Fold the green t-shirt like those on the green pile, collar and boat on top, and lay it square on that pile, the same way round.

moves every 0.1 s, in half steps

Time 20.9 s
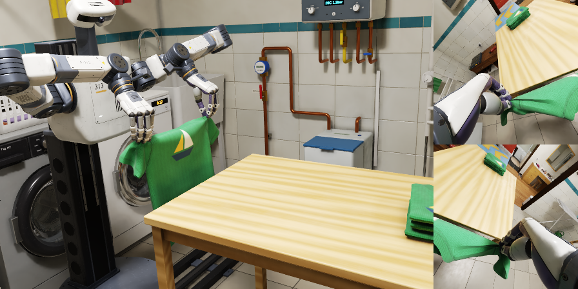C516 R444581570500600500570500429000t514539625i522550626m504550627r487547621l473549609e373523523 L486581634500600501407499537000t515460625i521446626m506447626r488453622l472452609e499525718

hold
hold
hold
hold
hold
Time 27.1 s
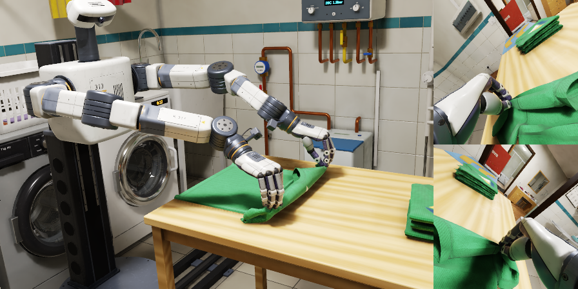C516 R531612511522595478566469432000t514539625i522550626m504550627r487547621l473549609e423555544 L575611576529595489411531535000t515460625i521446626m506446626r488453622l472452609e501556662

R522500483 L523502484496500493500
R515500489496500496500 L516498491
R510500496 L507500496500500497500
hold
hold
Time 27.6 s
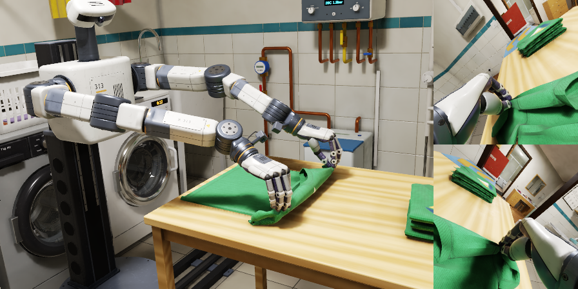C516 R535612508524594475566466433000t514539625i522550626m504550627r487547621l473549609e426557548 L578612573532594487413534534000t515460625i521446626m506446626r488453622l472452609e499557657

hold
hold
hold
L500502500
R501504499499502499500 L503504497499500499500
R504506496497502497500 L507508496497500494500
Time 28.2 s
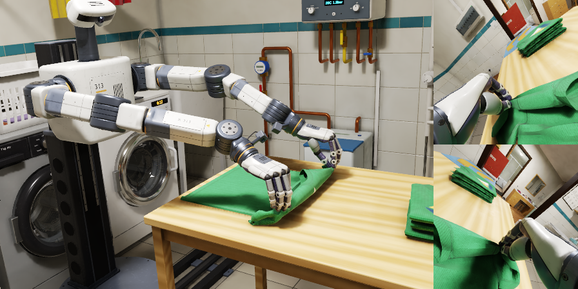C516 R535612508524594475565465433000t514539625i522550626m504550627r487547621l473549609e426557548 L579612573532594487413535534000t515460625i521446626m506446626r488453622l472452609e498558657

R509514492493500495500 L512514495498500491500
R513516488490500492500 L516518494496500490500
R513518488492500491500 L517518492495500488500
R515514489492500491500 L516516494495500488500
R510512493495500494500 L512512495498500491500
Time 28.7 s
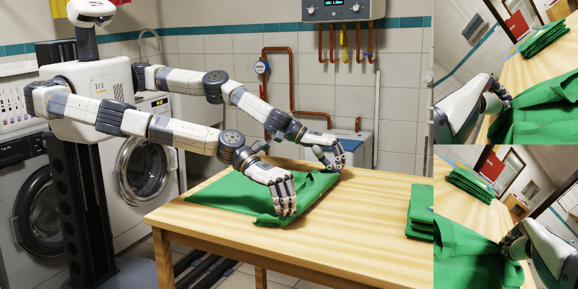C516 R538616505530590469563457435000t514539625i522550626m504550627r487547621l473549609e429562552 L582616572540590484416543533000t515460625i521446626m506446626r488453622l472452609e496563654

R506508495496500496500 L507508496497500494500
R502504496
hold
hold
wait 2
R501500499497500500500 L503500500500500497500
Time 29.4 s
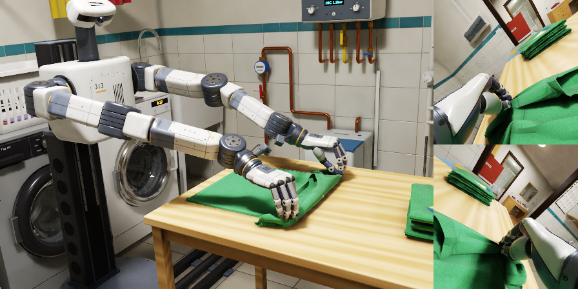C516 R539616505531589468562455436000t514539625i522550626m504550627r487547621l473549609e430564553 L583617571542589483417546533000t515460625i521446626m506446626r488453622l472452609e495564653

R503500497494500497500t505529486i497485493m501493495r499505501l498504501 L503498500499500496500t504471485i499514493m499507495r499495500l499495501
R504498496495500494500t502505496i499505499m500511500r499517502l497514501 L504498499497498494500t502495496i500497499m498493499r499487501l497484502
R505496493492500491500t501482500i499521500m500518499r498526501l500522501 L507496499496498490500t500519500i499483500m499481499r500478501l499477501
R506494492489500491500t501476501i498521500m500519499r501519500l501521499 L509496498496500487500t500524500i499480500m500484499r500478500l501478499
R507496493488498490500t501477501i498519499m500513499r502508499 L509496495495500486500t499523501i500483500m500486500r501486499l502488498
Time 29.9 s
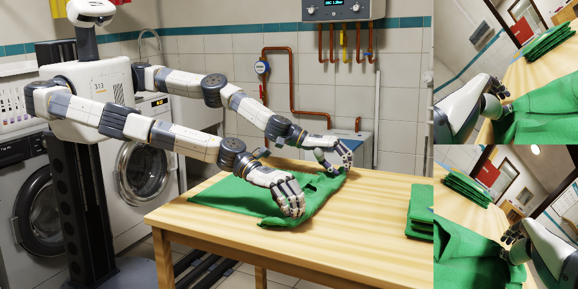C516 R540616503536585462560448439025t515527625i522567626m504567626r486570623l472570610e430565554 L585616571548585481420552531027t515473625i521431626m504431625r487432623l471429611e495565652

R510496493489498488500t500491500i499509500m500509500r501506499l501508499 L510496493495500486500t500510500i500493500m500494500r501492499l502493498
R510496491489500488500i499503500m500504500 L512496492495500486500t500502500
R513494491489500488500 L516494494494500484500
R515494492488500490500t500501500i500499500r500501500 L516492494494500484500i500501500
R513492491489500491500 L513494494494500487500
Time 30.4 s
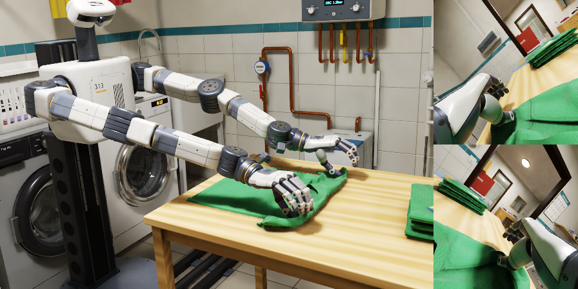C516 R543614500544577455554437445043t515518625i521576626m504575625r487576622l473578609e432570558 L589614569559577477428563528042t515482625i521424626m504425625r488424622l473422609e491569648

R510496493492500491500 L512496495496500490500
R505496493493500493500 L507498496498500491500
R500500497 L504498499
hold
L501500501499500499500
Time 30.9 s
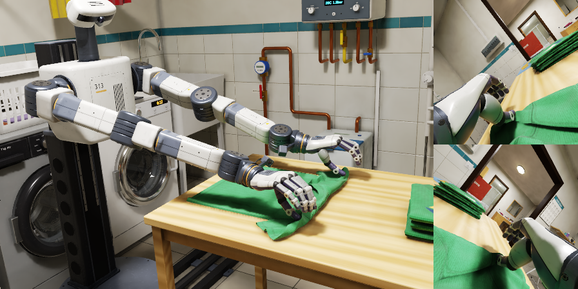C516 R544613499547573451551432448042t515518624i521575626m504575625r487576622l473578609e434574565 L591613568563573476432568527042t515482625i521425626m504425625r488424622l473422609e486574642

hold
hold
hold
hold
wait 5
R501488499500498500500 L501488499501502501500
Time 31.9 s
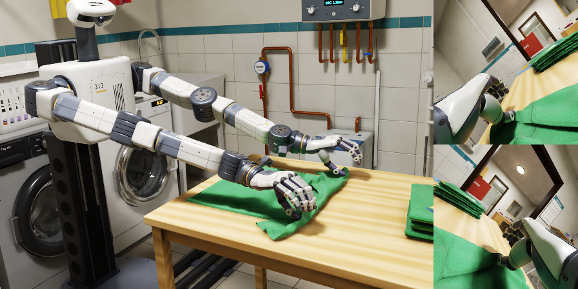C516 R544613499547573451551432448042t515518624i521575626m504575625r487576622l473578609e434574565 L591613568564573475432568527042t515482625i521425626m504425625r488424622l473422609e485575642

R503476497 L501476499
R500456494501496501500 L501456501501504504500
R497446500506494503500 L500446503501506504500
R493428495506492503500e470424438 L501430507503510506500
R492424500505490506500e471426448 L495424507504512507500
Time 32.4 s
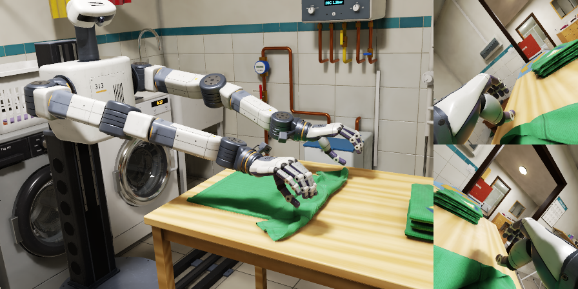C516 R544602499548575455555434449042t515518624i521575626m504575625r487576622l473578609e430562553 L591602568560575474431566531042t515482625i521425626m504425625r488424622l473422609e495563652

R487426498509490513500 L495424513508510515500
R484430501515490519500 L494430514510510520500
R480432502517490522500e477430478 L488432516513510523500
R473438506516490523500e474432480 L482436522514510525500
R464438511516490523500 L475438529516510523500
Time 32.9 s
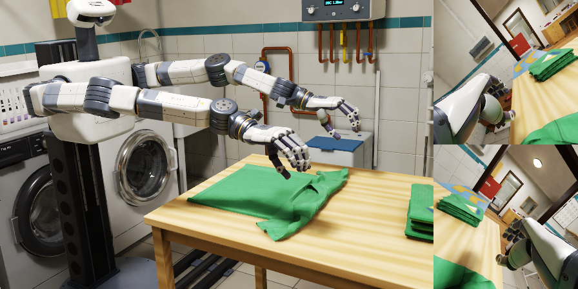C516 R540585499540586467568449447042t515518624i521575626m504575625r487576622l473578609e423545545 L588585572545586476425551542042t515482625i521425626m504425625r488424622l473422609e500546662

R455442516516490523500 L469442534516510523500
R450444519516490523500 L461444538514510525500
R447450522515490522500 L459450541514510525500
R441454524515490522500 L457454545513510523500e505456550
R439458526516490521500 L454458547513510520500
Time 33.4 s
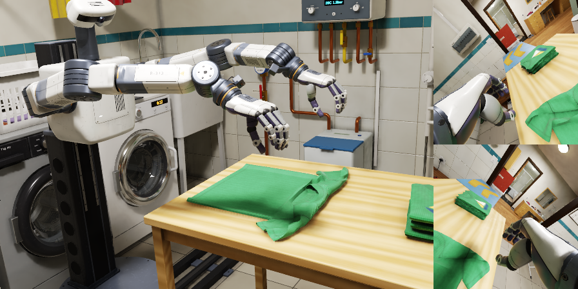C516 R527572505524595482580470448042t515518624i521575626m504575625r487576622l473578609e413533538 L578572582525596485421530554042t515482625i521425626m504425625r488424622l473422609e503535674

R437462525515490519500 L451460547513510520500
R437466525515492519500e456466481 L451466547513508520500
R442476523511494517500 L457474542511506517500
R452482519509494513500 L464482535508506515500
R467490514507496510500 L475488526507504510500
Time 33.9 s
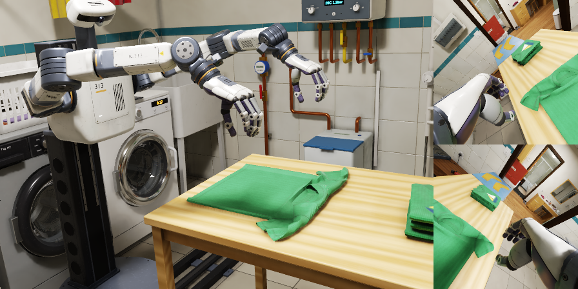C516 R511564512511599493587487452042t515518624i521575626m504575625r487576622l473578609e402525533 L566564594510599493422512561042t515482625i521425626m504425625r488424622l473422609e503528685

R480492508504498507500 L485494516504502507500
R490496504 L493496507
R496500501501500501500
hold
hold
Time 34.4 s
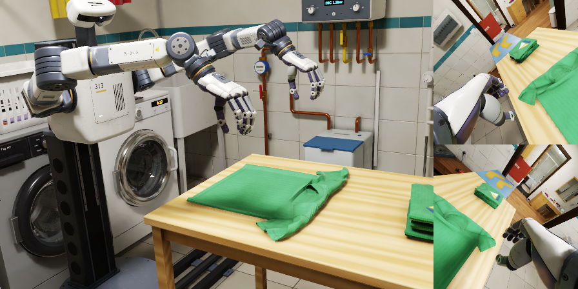C516 R508563513508600495587491452042t515518624i521575626m504575625r487576622l473578609e400525532 L564563596507600494422509562042t515482625i521425626m504425625r488424622l473422609e503527687

hold
Lt505498500i500496500m500499500
Lt530483498i501478498m500487503r499496501l499499500
Lt549462485i503458491m500461501r498483501l497491499
Lt546444468i505445478m500441489r496451491l492477494
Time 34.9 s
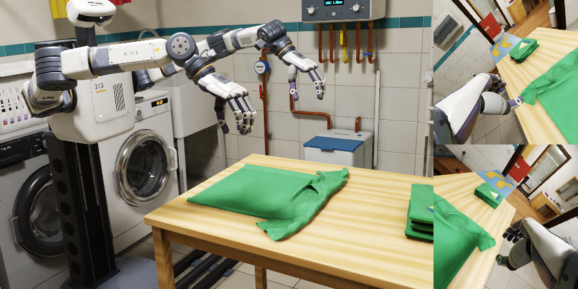C516 R508564513508600495587491452042t515518624i521575626m504575625r487576622l473578609e400525532 L564563596507600494422509562048t557456617i523391621m504396628r486411623l471416608e503527687

Lt517437457i504459477m500442476r496447483l490466485
Lt488449462m500464478r497461481l492469480
Lt485473481i501493493l496482486
Lt493492494i501495494m500495494r500490491l498492493
Lt496497499r500493493l499495495
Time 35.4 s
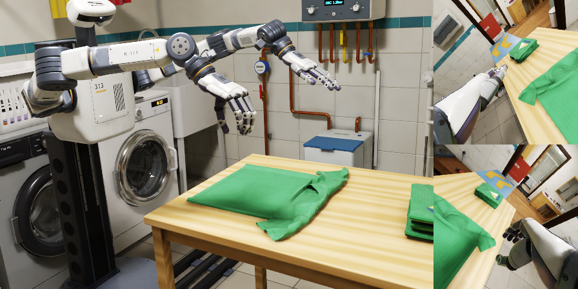C516 R508564513508600495587491452042t515518624i521575626m504575625r487576622l473578609e400525532 L564563596507600494422509562030t559398575i527358599m504348603r483359601l461379588e503527687

Rt504502500i500504500m500501500
Rt529517498i502522498m500512502r500505501 Li500499499l500500499
Rt549538485i503542491m500534502r499518501l497508499 Lr500499499l500501500
Rt546556468i505554478m500562487r497548491l493521494 Lt501500500l500501501
Rt518563457i504540477m500559477r496552483l490534484 Lt501500500l499497496
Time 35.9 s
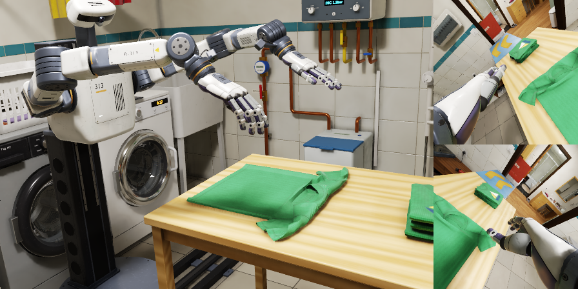C516 R508564513508600495587491452047t571565603i525627611m504627622r485612619l468594606e400525532 L564563596507600494422509562029t557396574i527357597m504347602r483355597l461381590e503527687

Rt491551462i502520485m500533482r497543477l492532481
Rt483528480i501509491m500512491l495521484 Lt501500500
Rt489509496i501505495m500507493r499510491l498509491 Lt499500500
Rt495502500i500504496m500506494l499504495
R500504503 L497504500t499500500
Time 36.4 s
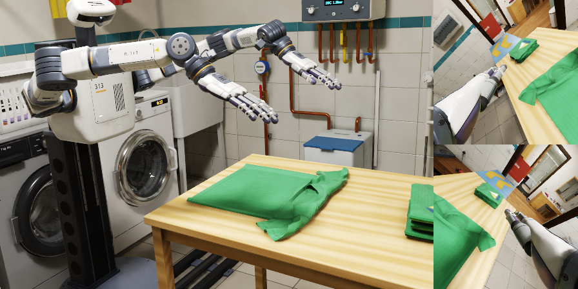C516 R508564513508600495587491452029t557603575i527643597m504653603r482644598l461622586e400525532 L564563596507600494422509562030t557397574i527357597m504347602r483355597l461379588e503527687

R500510508500498500500i500501499r500501499 L492512497500502500500
R496522517 L480522493t498499500
R493532522500498500500 L472532490500502500500t499499500e501500510
R493542528499498499500 L465542486499504499500t501500500
R494548532500496497500e488504492 L463550483t501500500
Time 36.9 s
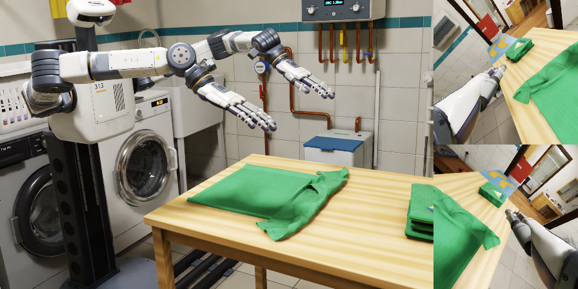C516 R507571518509599495588490454030t556604574i527643597m504653602r482645597l460622585e398526531 L558570594507600494423510564029t556396574i527357597m504347602r483355597l461379588e503528689

R494556535 L460558483499504499500
R496558534499496499500 L461562481499504499500t499500500
R497562532499496499500 L464562481499504499500t501500500
R499562531500496497500 L465564483499504499500t499500500e505514493
R500564530501496499500 L468564483499504499500
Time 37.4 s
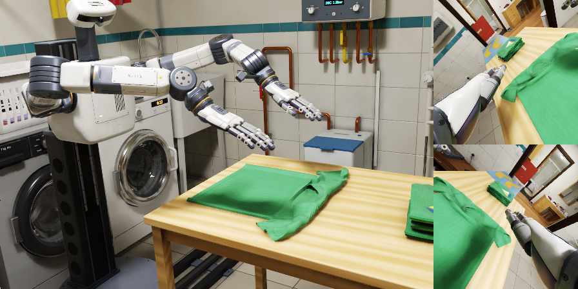C516 R507586526511599495589488457030t556604574i527643597m504653602r482645597l460622585e397529529 L548586589509599492426511566029t556396574i527357597m504347602r483355597l461379588e505532689

R502564526500496500500 L471564483499504499500t499500500
R505566526499496499500e513524499 L475566482499504499500
R507568523499496499500e514524501 L478570482499504499500l500501501
R509570522500496497500e515526502 L482570481499504499500l500498497
R509570519 L484570482
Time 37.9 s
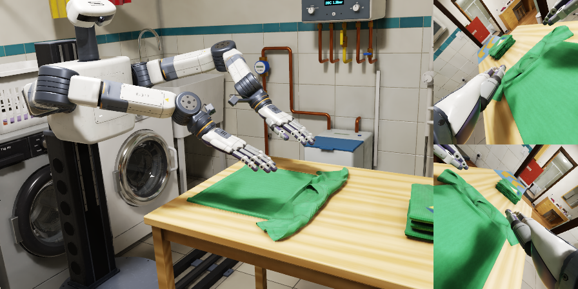C516 R508603532512599495591487460030t556604574i527643597m504653602r482645597l460622585e400535529 L543603584510599491428513568029t555396574i527357597m504347602r483355597l461380589e506539686

R509572516500498500500 L488570484
R512570513 L491570484e501532475
R514570509 L495572483
R517570509 L498572483l499498497
R517566504e525538512 L501566486
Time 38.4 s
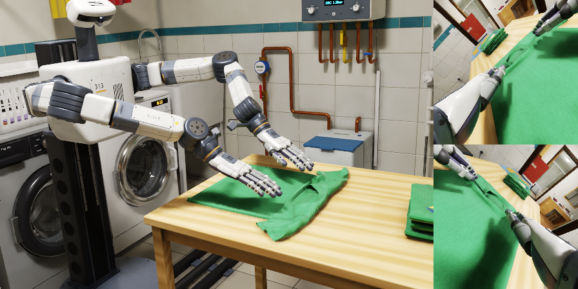C516 R512621535512599495591487461030t556604574i527643597m504653602r482645597l460622585e406545531 L541621580509599491428513568029t555396574i527357597m504347602r483355597l461379588e506548680

R518554499e523530514 L506552486
R517538495499500499500e519522512 L509538489
R514524495 L509526489
R510514496 L507514493
hold
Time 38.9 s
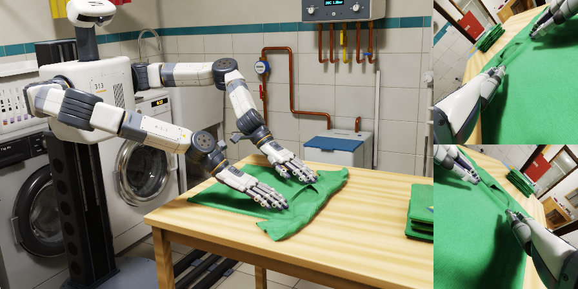C516 R515628534513599495591486461030t556604574i527643597m504653602r482645597l460622585e411551533 L543629578510599491428513568029t555396574i527357597m504347602r483355597l461380588e505554675

hold
hold
R503500497 L501498499
R506500495 L504500496
R510502493 L509500492
R512502492 L512500489
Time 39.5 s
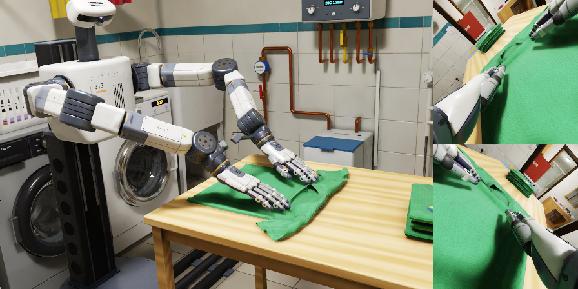C516 R516628533513599495591486460030t556604574i527643597m504653602r482645597l460622585e412551534 L544628577510599491428513568029t555396574i527357597m504347602r483355597l461380588e505554675

R516502491 L512500486499502499500
R517500489 L515500487
R520500490 L516500485
R519500488 L518500487
R519498488500500497500 L516500485
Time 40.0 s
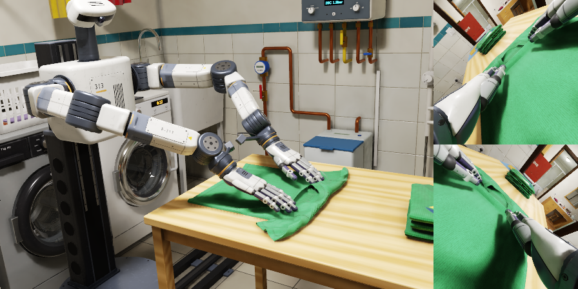C516 R521628531512599495591486461030t556604574i527643597m504653602r482645597l460622585e415553537 L547628574510599490429514569029t555396574i527357597m504347602r483355597l461379588e504556671

R517498489 L518498487499498499500
R516496491 L515496489
R513496494499502499500 L512496492497500497500e496494490
R509496495 L509496495e499498490
R506498497499500499500 L506496495e497496494
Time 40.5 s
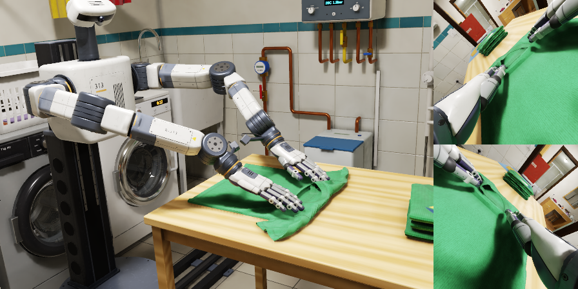C516 R524628529514599494590485460030t556604574i527643597m504653602r482645597l460622585e417555539 L551627571512599489429516568029t555396574i527357597m504347602r483355597l461379588e503556667

R503500497 Le499502499
hold
hold
hold
hold
R497494500 L503500497
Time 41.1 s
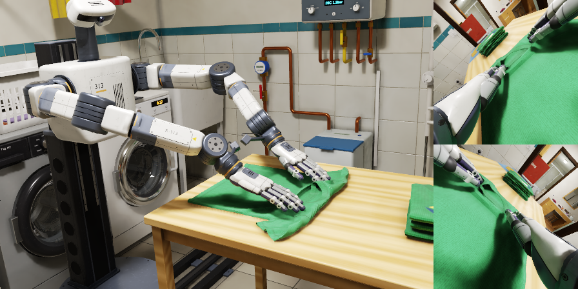C516 R525628529515599494590484460030t556604574i527643597m504653602r482645597l460622585e418555539 L551627571512599489429516568029t555396574i527357597m504347602r483355597l460379588e503556667

R493486498 L506500495l500501501
R486474497 L508498490l500498497
R480466496 L509496489
R473460495e475466479 L510494488
R471458494e471458480 L513494488
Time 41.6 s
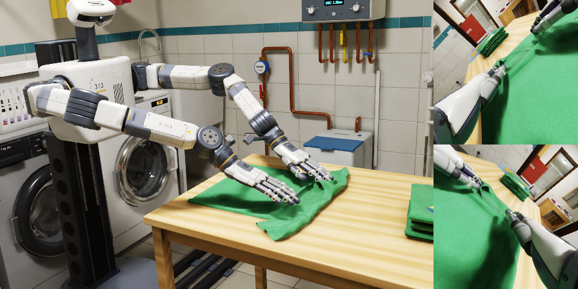C516 R521621528515599494590484460030t556604574i527643597m504653602r482645597l460622585e413550535 L553627569512599489429516568029t555396574i527357597m504347602r483355597l461380588e502557664

R465458491e466462477 L512494486499498499500
R461460493 L512492486497498497500
R457460491 L512490486497500497500
R458462492 L509490486497500497500l499498497
R459464494 L509492486497500497500
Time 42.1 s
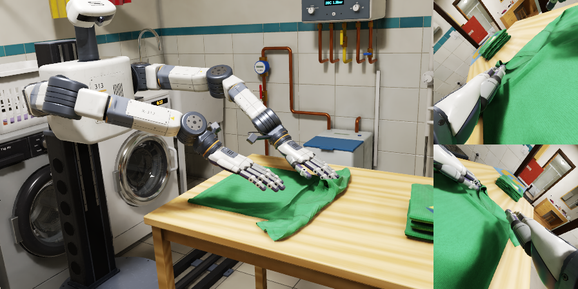C516 R511611526515599494590484460030t556604574i527643597m504653602r482645597l460622585e403542529 L556625565513598488429518568029t555396574i527357597m504347602r483355597l461379588e500558661

R458464495 L512492486496500496500
R456466497 L513492485496500496500
R458466495 L512492484496500496500
R463470498 L509492486
R469476499 L509496489497500497500
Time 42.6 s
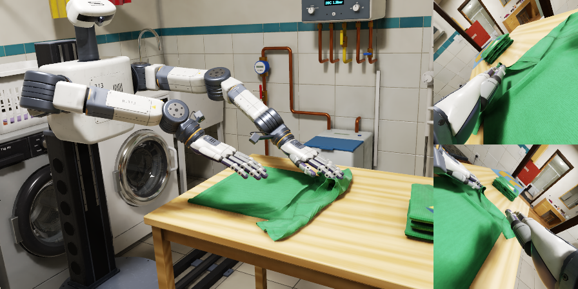C516 R501602525515599494590484460030t556604574i527643597m504653602r482645597l460622585e392537525 L559623561516597485429522567029t555396574i527357597m504347602r483355597l461380588e498560657

R479484500e480484496 L506498492
R486490499 L505500493499500499500
R492494500
R497498500
hold
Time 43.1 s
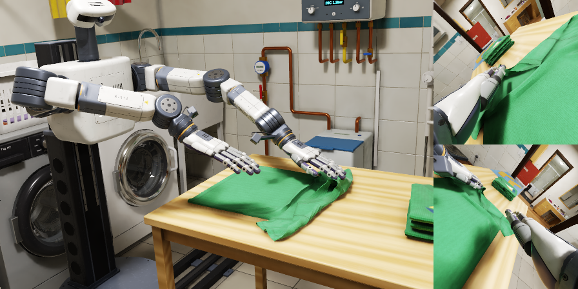C516 R497600525515599494590484460030t556604574i527643597m504653602r482645597l460622585e389534524 L560622560517597484430524567029t555396574i527357597m504347602r483355597l461380588e497561655

hold
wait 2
L500498500
R500498500e499504501 Le503498503
Re496508501
Re496514501 Le504508507
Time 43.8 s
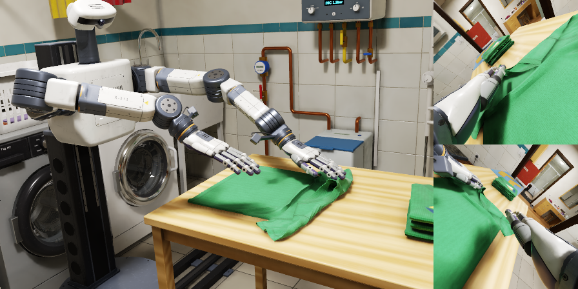C516 R497600525515599494590484460030t556604574i527643597m504653602r482645597l460622585e388535524 L560622560517597484430524567029t555396574i527357597m504347602r483355597l460379588e497561656

Re494516503 L500496500e505510509
Re494520503 Le505516509
Re494522503 L500498500e505518509
Re494522503 Le504518507
Re494524503 Le503518506
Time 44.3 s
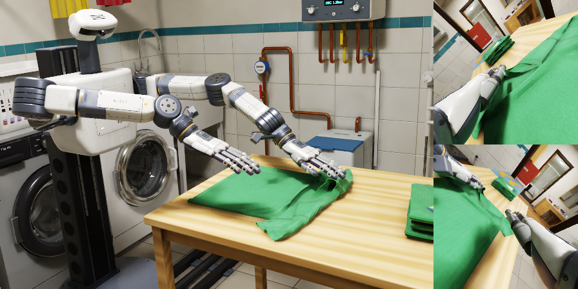C516 R497600525515599494590484460030t556604574i527643597m504653602r482645597l460622585e387540525 L560622560517597484430524567029t555396574i527357597m504347602r483355597l460379588e499565657

Re496524504 Le503518506
Re496526504 Le503518506
R500500500e496526504 L500500500e501520504
R500500500e496524504 Ll500501501e501520504
Re497522506 Ll500498497e500518503
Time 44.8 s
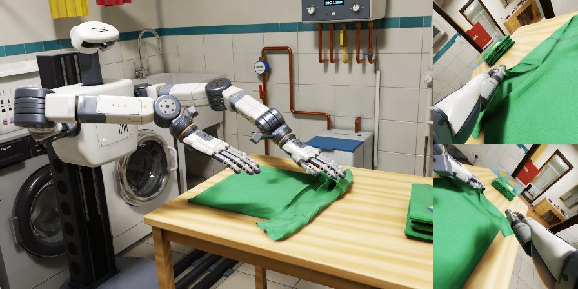C516 R497600525515599494590484460030t556604574i527643597m504653602r482645597l460622585e386547526 L560622560517597484430524567029t555396574i527357597m504347602r483355597l461380589e499570658

L500502500
R500500500e500510503 Le500508500
Re500506500
hold
hold
hold
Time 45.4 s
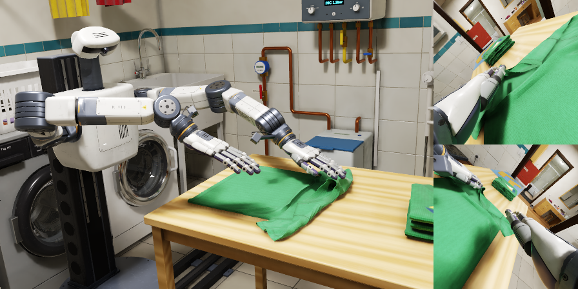C516 R497600525515599494590484460030t556604574i527643597m504653602r482645597l460622585e386549526 L560622560517597484430524567029t555396574i527357597m504347602r483355597l461379588e499571659

R500502500
Le503514503
Le504524504
L500502500e504534507
Le505540506
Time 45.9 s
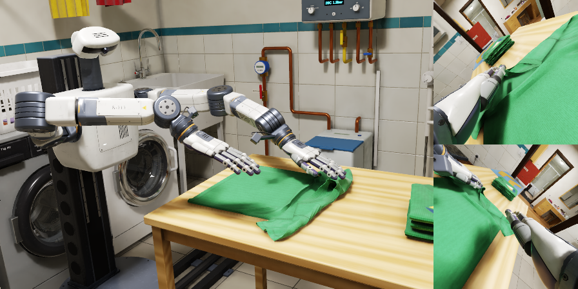C516 R497600525515599494590484460030t556604574i527643597m504653602r482645597l460622585e386549526 L560622560517597484430524567029t555396574i527357597m504347602r483355597l461379588e499575659

Re500500500 L500500500e503544503
Le499544501
Le496544498
Le495542494
Le493538493
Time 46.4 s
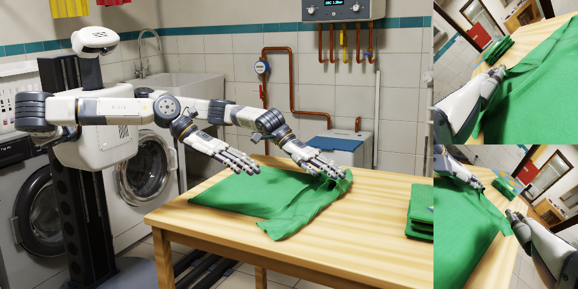C516 R497600525514599494591484460030t556604574i527643597m504653602r482645597l460622585e386549526 L560622560517597484430524567029t555396574i527357597m504347602r483355597l461379588e499586659

Le492536488
Le488538490
Le486538488
Ll500501501e485536487
Ll499498497e484532482
